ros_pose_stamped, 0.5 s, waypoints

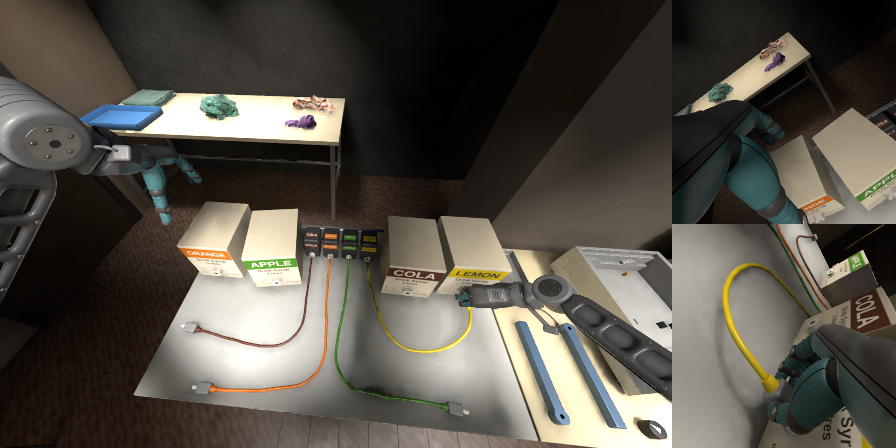R 537 -413 57, 37 -2 -93, 2 100 -2, 20, tips 17 32 123, 24 67 125, 6 66 125, -10 44 56. L 574 318 453, 0 0 -100, -100 0 0, 96, tips 15 12 123, 23 -106 124, 6 -106 125, -10 -40 66. Base. Camera 237 2 763, 66 1 -76, 2 -100 0
right_pose: {position: {x: 0.5365, y: -0.4133, z: 0.0569}, orientation: {x: 0.008, y: 0.982, z: -0.009, w: 0.188}}
right_gripper: {position: 0.0196}
right_thumb: {thumb_x: 0.0169, thumb_y: 0.0322, thumb_z: 0.1230}
right_index: {index_x: 0.0236, index_y: 0.0673, index_z: 0.1253}
right_middle: {middle_x: 0.0055, middle_y: 0.0664, middle_z: 0.1249}
right_ring: {ring_x: -0.0102, ring_y: 0.0435, ring_z: 0.0555}
left_pose: {position: {x: 0.5742, y: 0.3182, z: 0.4528}, orientation: {x: 0.707, y: -0.707, z: 0.000, w: 0.000}}
left_gripper: {position: 0.0960}
left_thumb: {thumb_x: 0.0151, thumb_y: 0.0123, thumb_z: 0.1230}
left_index: {index_x: 0.0232, index_y: -0.1055, index_z: 0.1243}
left_middle: {middle_x: 0.0059, middle_y: -0.1062, middle_z: 0.1253}
left_ring: {ring_x: -0.0103, ring_y: -0.0399, ring_z: 0.0660}
base: {forward: 0.0000, left: 0.0000, turn_left: 0.000}

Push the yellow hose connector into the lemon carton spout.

right_pose: {position: {x: 0.5574, y: -0.4203, z: 0.0606}, orientation: {x: -0.032, y: 0.980, z: -0.049, w: 0.188}}
right_gripper: {position: 0.0048}
right_thumb: {thumb_x: 0.0199, thumb_y: 0.0653, thumb_z: 0.1080}
right_index: {index_x: 0.0213, index_y: 0.0479, index_z: 0.1184}
right_middle: {middle_x: 0.0051, middle_y: 0.0504, middle_z: 0.1181}
left_pose: {position: {x: 0.5753, y: 0.3179, z: 0.4534}, orientation: {x: 0.707, y: -0.707, z: 0.000, w: 0.000}}
left_thumb: {thumb_x: 0.0151, thumb_y: 0.0120, thumb_z: 0.1231}
left_index: {index_x: 0.0226, index_y: -0.1057, index_z: 0.1242}
left_middle: {middle_x: 0.0055, middle_y: -0.1062, middle_z: 0.1253}
left_ring: {ring_x: -0.0096, ring_y: -0.0401, ring_z: 0.0666}
base: {forward: -0.0001, left: 0.0000, turn_left: 0.000}
